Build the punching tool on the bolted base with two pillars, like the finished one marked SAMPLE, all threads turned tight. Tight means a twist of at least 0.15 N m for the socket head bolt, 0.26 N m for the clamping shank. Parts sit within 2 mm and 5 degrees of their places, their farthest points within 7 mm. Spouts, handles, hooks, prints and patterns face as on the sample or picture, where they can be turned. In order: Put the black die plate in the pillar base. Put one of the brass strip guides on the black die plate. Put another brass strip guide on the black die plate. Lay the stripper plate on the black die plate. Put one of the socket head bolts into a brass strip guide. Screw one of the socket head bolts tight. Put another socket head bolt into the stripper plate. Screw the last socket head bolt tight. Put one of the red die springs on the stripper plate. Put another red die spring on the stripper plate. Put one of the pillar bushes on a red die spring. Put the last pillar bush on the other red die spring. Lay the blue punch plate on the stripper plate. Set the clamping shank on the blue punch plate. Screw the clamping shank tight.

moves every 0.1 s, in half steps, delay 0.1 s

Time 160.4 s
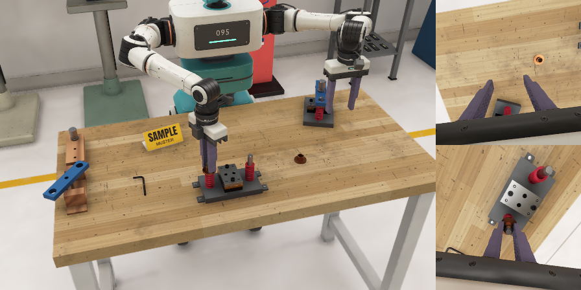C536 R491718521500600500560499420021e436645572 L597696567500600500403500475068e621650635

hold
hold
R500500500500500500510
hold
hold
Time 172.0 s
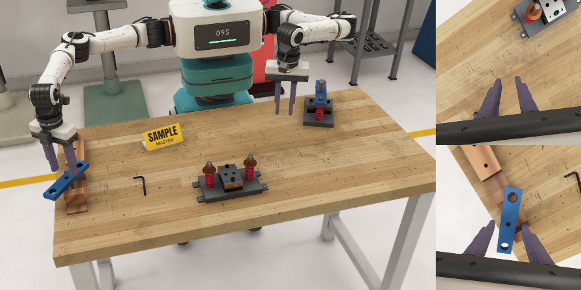C536 R382718518500600500592500462060e384650593 L551696564500600500401500514031e603646616

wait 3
R500510500
R500520500
R498532501
R498536501503500501500
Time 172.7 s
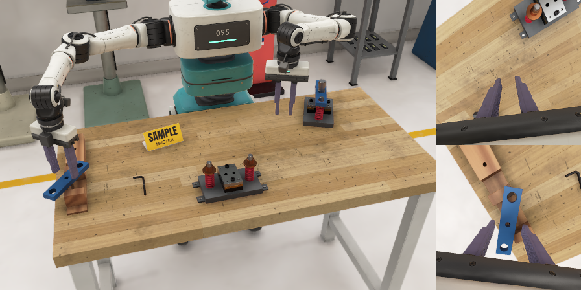C536 R382720517500600499592500462060e384651593 L551696564500600500401500514031e603646616

R499530498
R500518500
R500508500
hold
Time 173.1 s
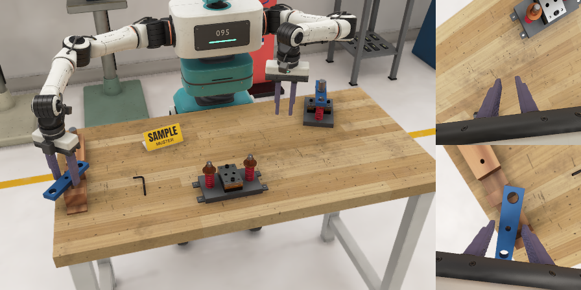C536 R382726517500600501592500462060e385653592 L551697564500600500401500514031e603646616

hold
R500500500
R500500500498500501460
R498500501498500501460
R498500501499500498460
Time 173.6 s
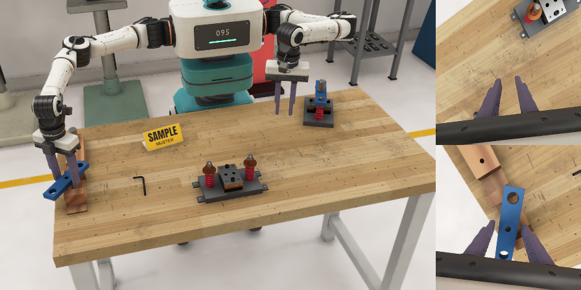C536 R382727517500600500592501462060e385653592 L551696564500600500401500514031e603646616

hold
R500500500500500500500
R500500500501500502460
R500500500500500500490
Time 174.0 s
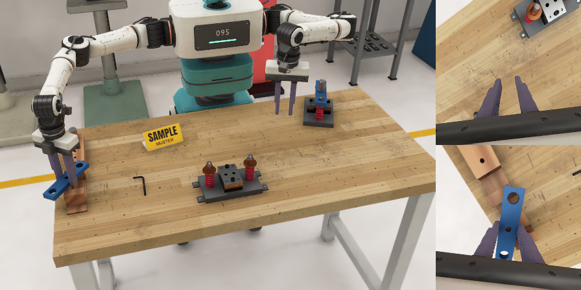C536 R382727517500600500592500462040e384653593 L551696564500600500401500514031e603646616

R500500500500500500490
R500500500500500500490
hold
hold
